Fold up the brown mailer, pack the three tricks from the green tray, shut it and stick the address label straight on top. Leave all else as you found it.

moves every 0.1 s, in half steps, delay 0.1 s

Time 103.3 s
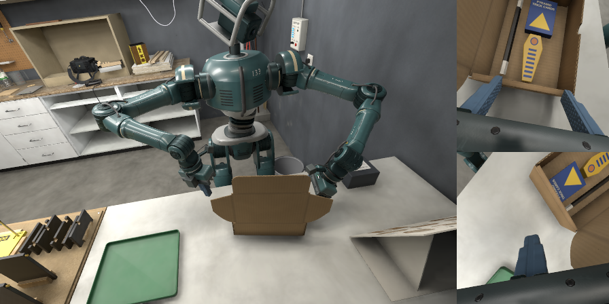C537 R467643373522598501590481461000e391575409 L551656374446584503506500600089e621591432

R488498479 L504534499e496512498
L506534501
R502502496
hold
hold
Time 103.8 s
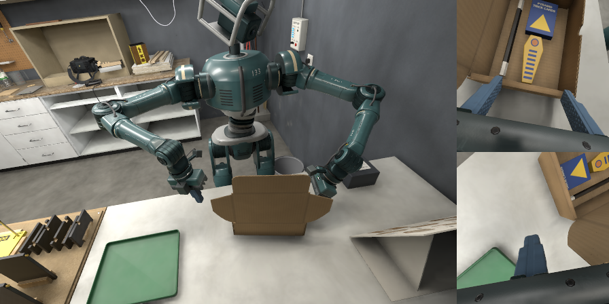C537 R463641367521598502594480472000e391575408 L550657374444583503506500600088e621592432

hold
hold
R502502493
R504504492
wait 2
R502506460505512496500 L503536500
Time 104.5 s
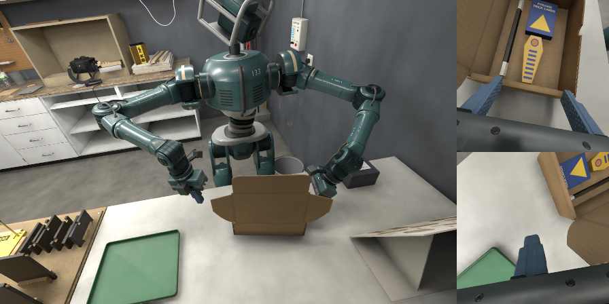C537 R463642366521598502594480472000e392575408 L550657374443582503506500600088e621592432

R504510425511524491500
R515512419511528488500 L502534499
R526510436511528488500
R543508458511528488500e533506474
R555506477511528488500e530500476
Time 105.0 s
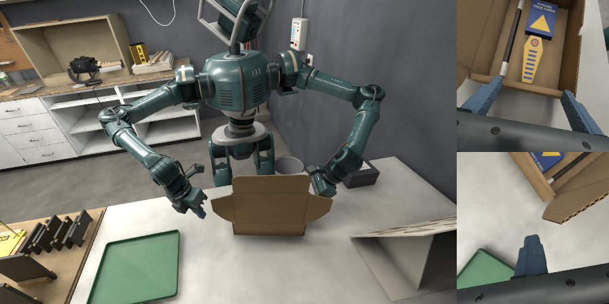C537 R467644351530595505584476451000e399578402 L550657374444582503506500600088e621592432

R550506501507524489500
R536506520502518493500
R516506536498510494500
R505506545493504495500
R506508549486506498500
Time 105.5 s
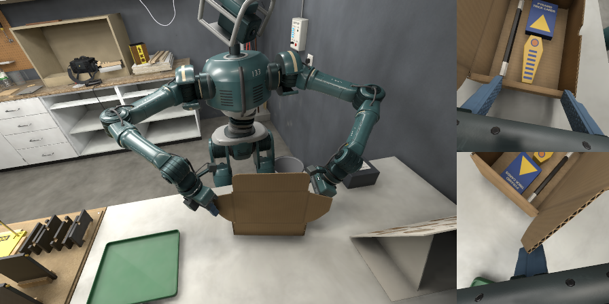C537 R476644356538593502572471437000e400578401 L550657373444583503506500600088e621592432

R511512550478510502500
R519512546472512504500
R524508540470512504500
R531504529468512505500
R533500520469512506500
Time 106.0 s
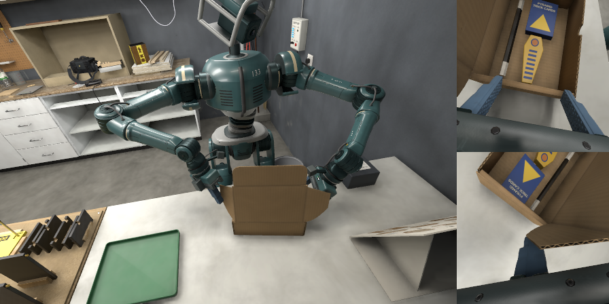C537 R480646369535590476567458439000e393577407 L550657373444583503506500600088e621592432

R543496512473510514500
R551492503477510523500
R560486488485506530500
R561484474490502533500
R558484464496502534500
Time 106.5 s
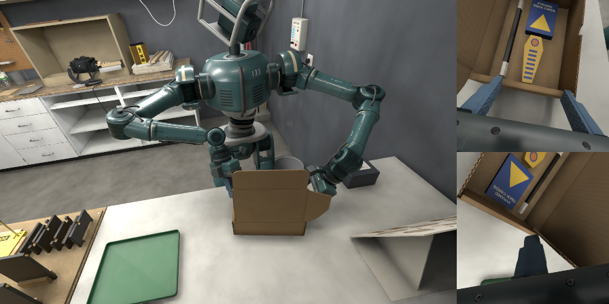C537 R492644370516588455571458443000e408577396 L550657373444583503506500600088e621592432

R552486456501500530500
R543492448505500522500
R535496441507500515500
R524500443506500508500 L500534500
R514504450504498502500
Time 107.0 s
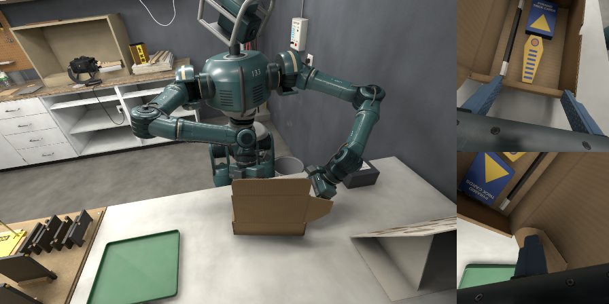C537 R503641358496590456578475442000e432573387 L550657373444583503506500600088e621592432

R505506468
R501504489e500496500
R493502526e487490503 L501534502
R480502559502500499500e474492505
R458506569505500493500e444496513
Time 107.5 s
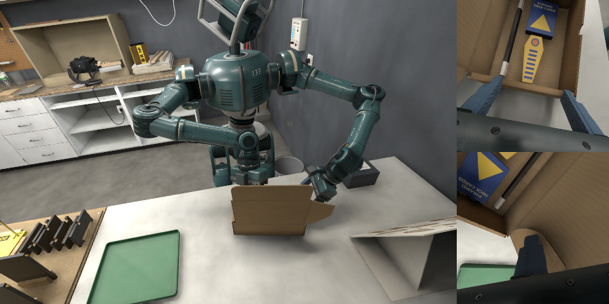C537 R503641358497590457578476443000e433572387 L550657373444582503506500600088e620592432

R441510557511500488500e416504523
R425510531516500482500e395510538
R422506508517500479500
R448504498512498486500
hold
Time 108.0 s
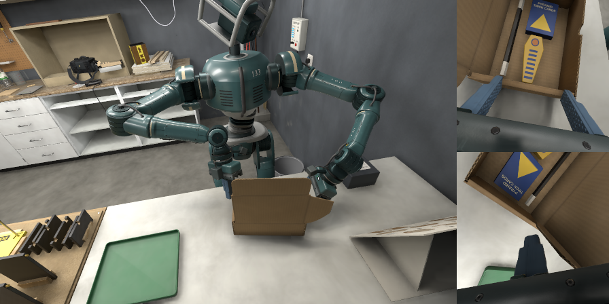C537 R486642369510594467574471440000e411573394 L550657373444583503506500600088e621592432

hold
hold
hold
R500502497
R500502497
R499502498
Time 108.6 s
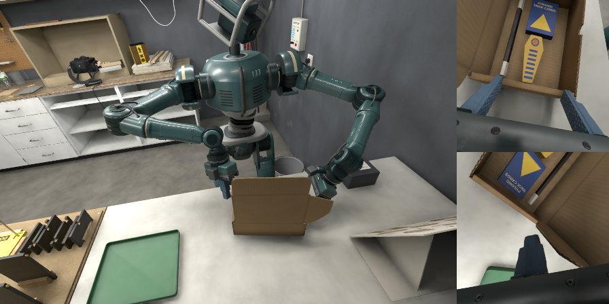C537 R486642369511594468575471440000e407574396 L550657373444583503506500600088e621592432

hold
hold
hold
R490508510510514490513 L505518503
R479514525519528479527 L509500505
R475516530524532476500 L511484507
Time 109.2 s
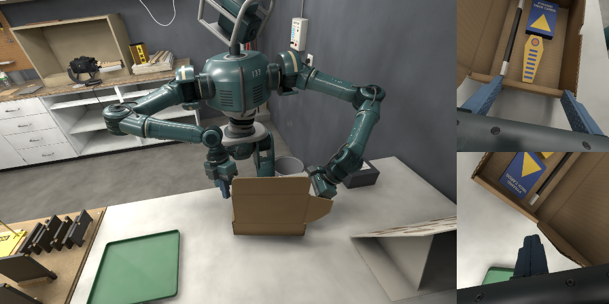C537 R485643370512595470572471437004e406574397 L551657373444583503506500600088e621592432

R482514532523532474527 L511466504498504497488
R490516526523532474500 L519466495492520496500
R498520520524532476523 L526476485484538492480
R506522511524532476500 L528484478483548491500
R513522507524532476520 L530486476481550489483
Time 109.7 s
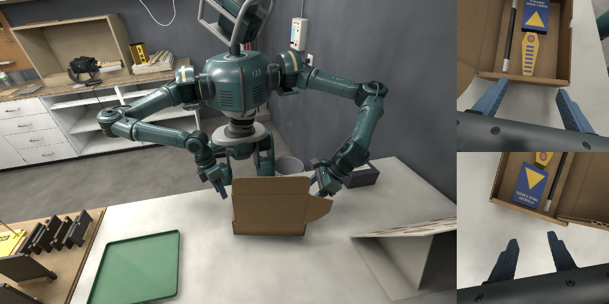C537 R481647377527595485542474413048e395580405 L555651373448585506520506598068e622589432

R518522506523532474500 L530484476481550489500
R522522505523532474520e492514509 L530484476480548491483e485482478
R521522504523532474500e492514509 L530484476481548492500
R520522502523532477512e496524508 L531486478483548491483
R518526504518526481500e498526507 L531486478481548489500
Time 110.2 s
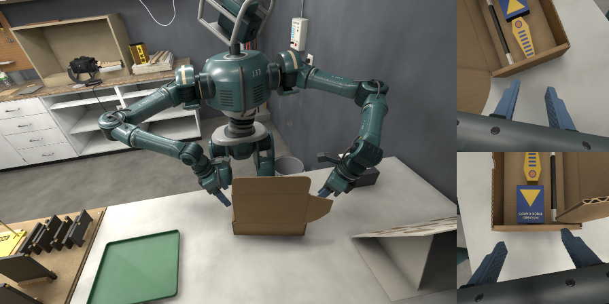C537 R486652379546589495509489401082e393585408 L563646367460591510562518576038e618586427

R520526502513518484500 L530484476480548491483
R514528502507510492500 L528484478480548491500
R510528500 L530484476481548489483
R503528500 L531484478481550489500
R497526500 L527486479483546491500
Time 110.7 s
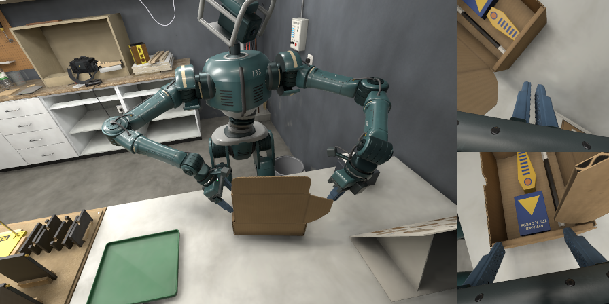C537 R490659379554584496493500400089e393590408 L571642361473596508590522538004e616582425

R494528502 L517492486488528494500
L505500493496510498500
L500502497
hold
L498502491503498500500
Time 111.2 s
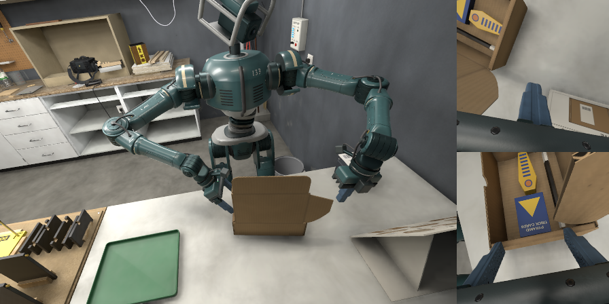C537 R490659379557582497493500400089e393591409 L575640358479598504597520515000e616581424

R493530501 L495506461507488502500
R493532501 L490512429512478506500
L480514424516474508500
L472512436516474508500
L455508459516474508500
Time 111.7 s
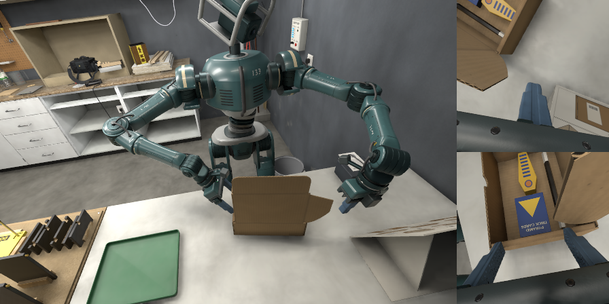C537 R490659379557582497493500400089e393591409 L573642347474596509593522529000e604583414

L445506482513474507500
L450506504511476507500
L462506520505480506500
L485504535496486508500
L502502547488492507500
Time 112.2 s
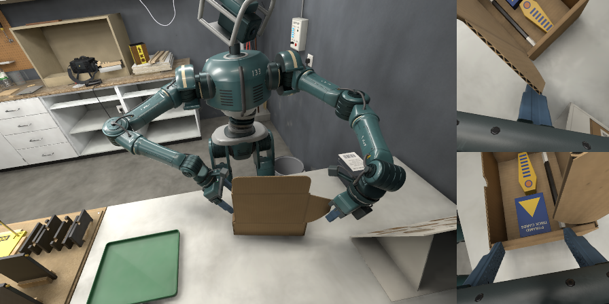C537 R490659379557582497493500400089e393591409 L561643344465593513583524551000e595586410

L505504555482492506500
L498508555475490504500
L491508553471490502500e576494573
L484508548468488502500
L477504539468488502500
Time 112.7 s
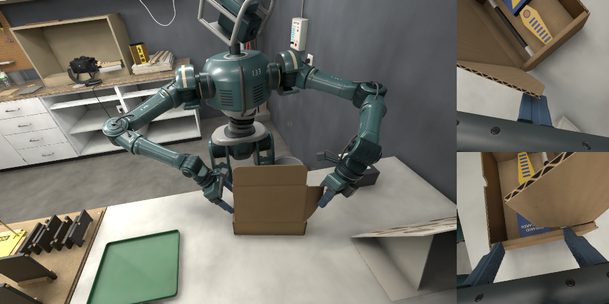C537 R490659379557582497494501400089e393591409 L560644358461592492577537553000e618586427

L471502531469488499500
L462498523470490491500
L451494516474492483500
L442486500479496473500
L439484487485498468500
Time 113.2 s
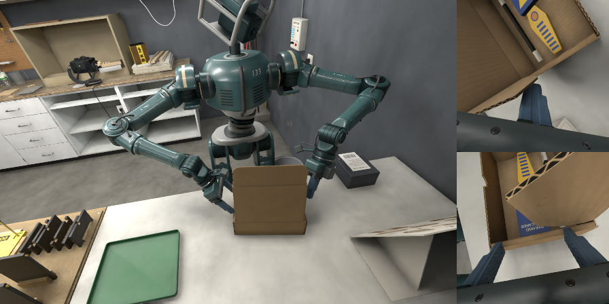C537 R490659379557582497494501400089e393591409 L552643366470587462574547549000e624585435

R496532501 L440482473490500467500
L443486463496500470500
L452490452500500474500
R496532501498500507500 L457496445502500483500
L469500445504502492500
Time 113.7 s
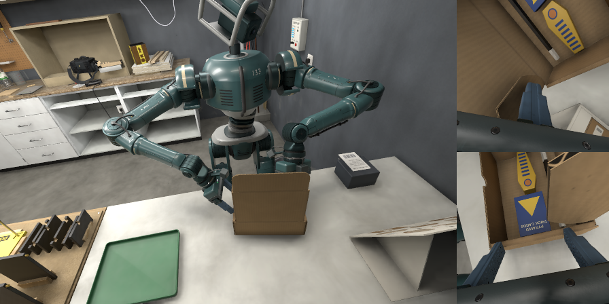C537 R490659379557582497494501400089e393591409 L537640360494589455584529547000e607582417

L480502452
L491502469503500500500
L497502490
L513500526
L531500555
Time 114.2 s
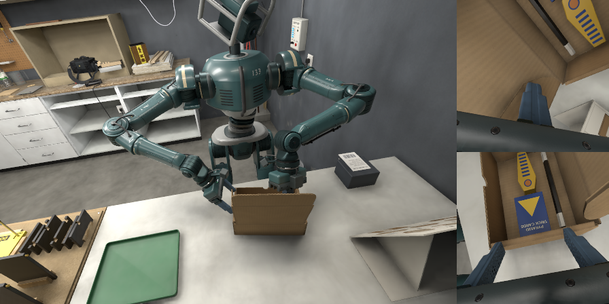C537 R490659379557582497493501400088e393591409 L533640351497591458585525547000e599582411

L554504562507500505500
L568510551513500510500
L580510524518502516500
L581502502521500519511
Re506506495 L562466507518494514500e539478540
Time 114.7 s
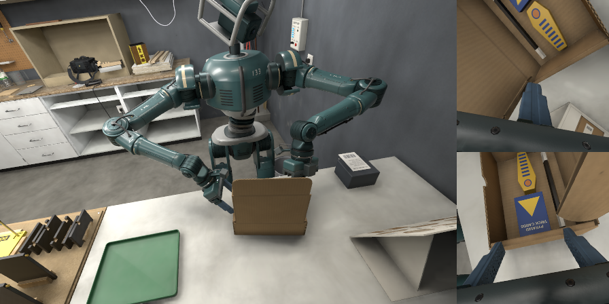C537 R490659379557582497493501400088e393591409 L547640364490593464583527548000e615582423

L535432525515488503520e523460523
L510412528513484497500e505454506
L494406518512482496514
L477404503512482496500
L464402493512482496514
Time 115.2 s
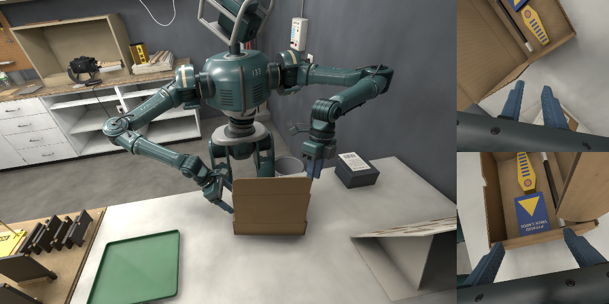C537 R490659379557582497493501400088e393591409 L555623369489596475576525560031e620573429

L459406487513482497500
L458416479513484497515
L457432468510484497500
L454450455510482497514
L452468443510482497500
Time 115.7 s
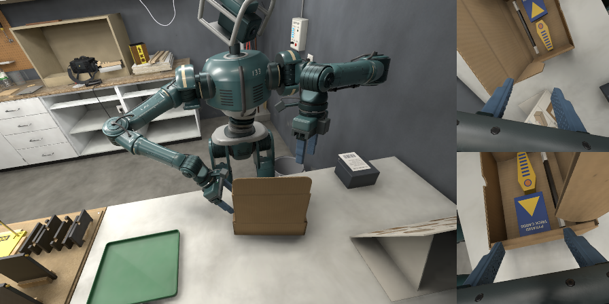C537 R490659379557582497493501400088e393591409 L544599366494599484566515573057e606561418

L449482433510484497514
L449494426510484497500
L449498423510484497514
L458500434509486498500
L467500445506488498500
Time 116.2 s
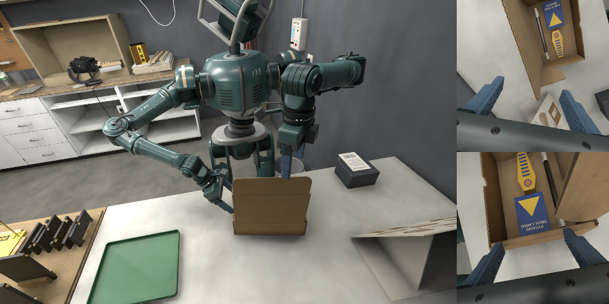C537 R490659379557582497493501400088e393591409 L531594349498600495554505584088e579557406

L470500450506490498500
L477500462503494498500
hold
hold
hold
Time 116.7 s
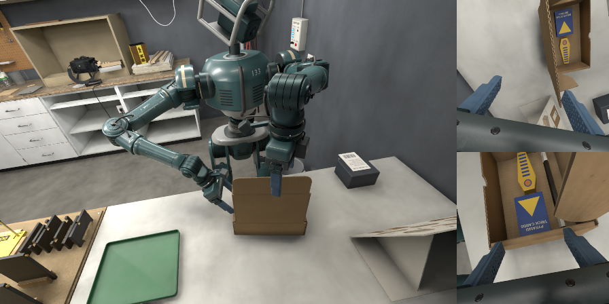C537 R490659379557582497493501400088e393591409 L524593339500600500548500588091e557557404

hold
hold
L499504493
hold
L501504494
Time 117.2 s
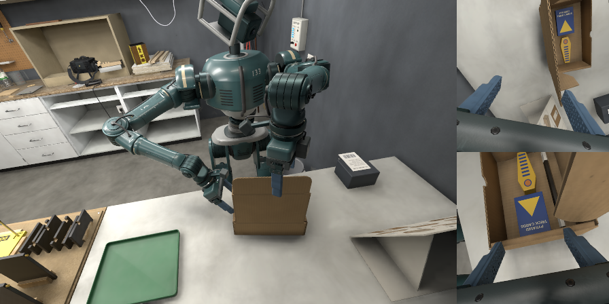C537 R490659379557582497493501400088e393591409 L524593339500600500548500588091e557557404

hold
hold
L499520498506500501500
L496536501510500500500
L494540499510500500500
L497534500507500499500
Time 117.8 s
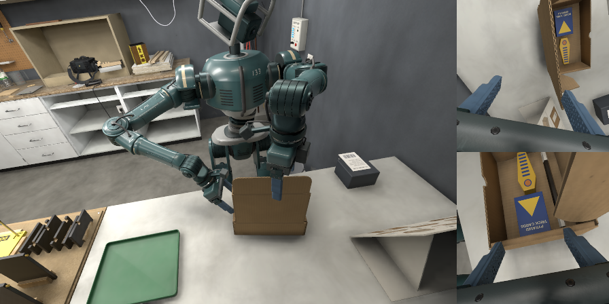C537 R490659379557582497493501400088e393591409 L524597339500600503548497588091e555559403

L500528500
L500522500
L501514504
L500512510
L500512513
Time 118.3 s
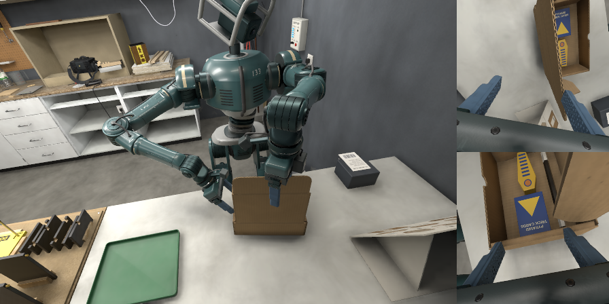C537 R490659379557582497493501400088e393591409 L523602340500600506548494588091e556562402

L501514514
L502518522
L501524530
L501532537
L502540542
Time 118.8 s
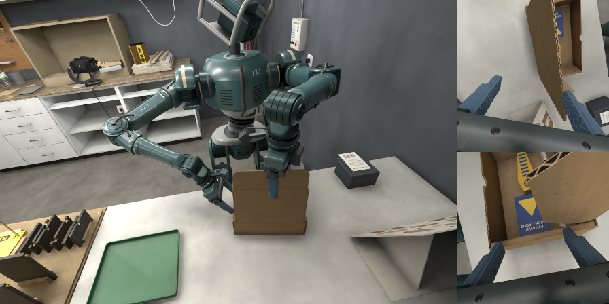C537 R490659379557582497493501400089e393591408 L524602347501600507548493588091e566561403

L502554542e565518507
L503568539e559524507
L502574534e556530509
L502566532495500504493
L502562532495500504500
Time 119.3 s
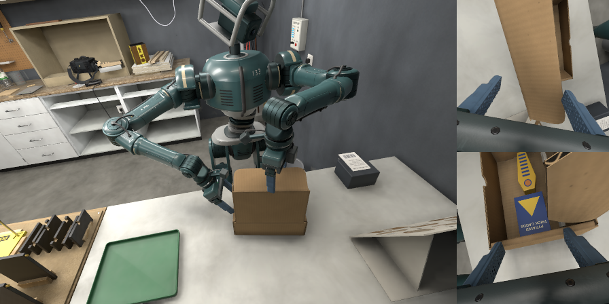C537 R490659379557582497493501400088e393591409 L525613360501600507547493588091e580565404

L502562532494500502484
L502564534494502502500
L506584536494502499486
L507604535493500498500
L512616528488498494495
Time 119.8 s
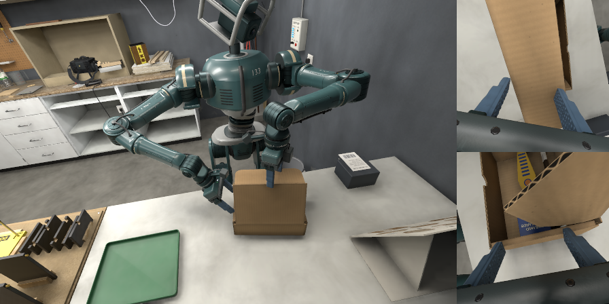C537 R490659379557582497493501400087e393591408 L524622370497600497548504588061e591570407

R500506490503500500500 L500506484503500500500
L502506486502500499505
hold
hold
hold
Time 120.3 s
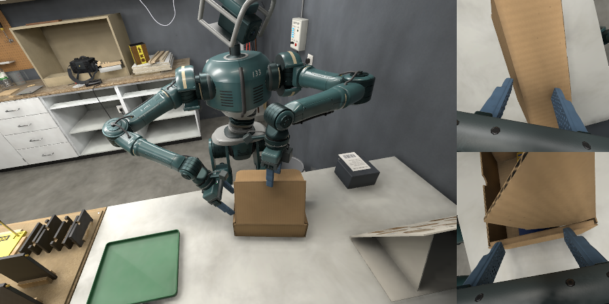C537 R490660378558582497492502400089e393592409 L524624371495600496549506587059e593570408

hold
R500514500498500504500
R497524500498500507500
R496526501499500508500
hold
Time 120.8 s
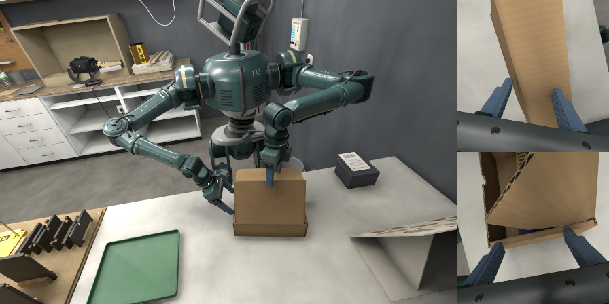C537 R490660378556582496492501400089e393591408 L524623371496600496549506587059e592570408

hold
hold
L502510499500498500500
L503514500
L504518499502500499500
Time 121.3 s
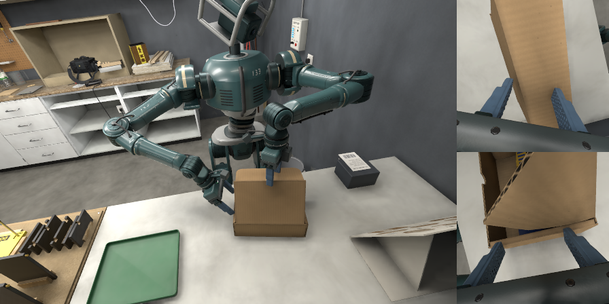C537 R490660378556583496492501400088e394591408 L524623371497600496548505587059e592570408

L506518498503500498500
L506518498503500498504
L507518499
L507518499500500497500
L509518498500500497500
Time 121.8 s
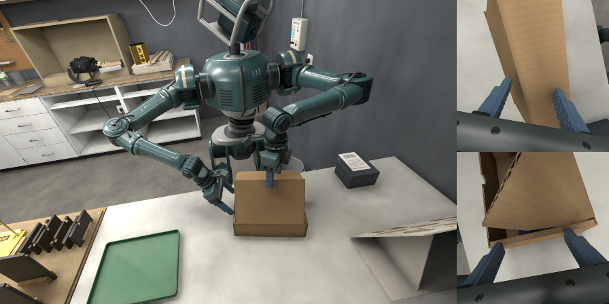C537 R490660378556583496492501400088e394591408 L525626372498600498548503588063e592571408

L508516497500500497500
L509516498
L507518499
L507518499499500498500
L506518498
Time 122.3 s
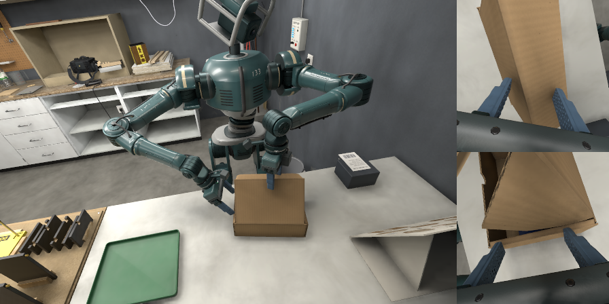C537 R490660378556583496492501400088e394591408 L526629374499600499548501588063e593573408

L504518499496500498500
L504516499494500499500
L504516499493500501500
L504516499493500501500
L503516500
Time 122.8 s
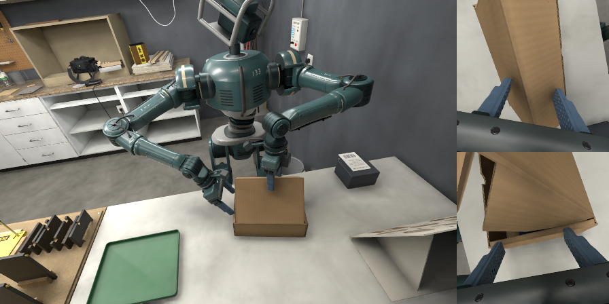C537 R490660378556583496492501400088e394591408 L526632375500600496547504588063e594574408

L504516499494502499500
L504516499493500501500
L504516499493500501500
L503514500493500501497
L503516500493500501500
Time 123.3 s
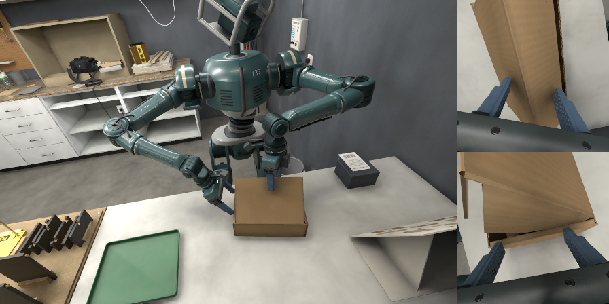C537 R490660378556583496492501400088e394591408 L527635376500600491547508588063e595574409

L503516500494502499496
L501516502496502501490
L501516502496502501500
L503514500497500500507
L503510498499500498500
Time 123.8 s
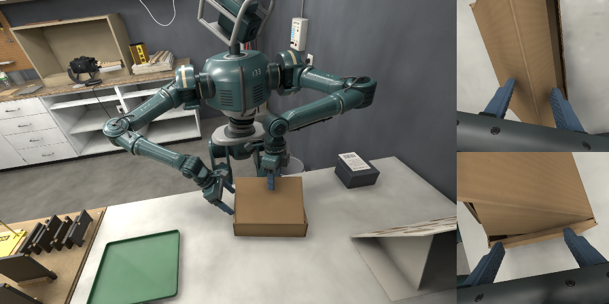C537 R490660378556583496492501400088e393591408 L527637377499599485547514587053e597576410

hold
hold
R500502497500500500500 L500502497500500500500
hold
hold
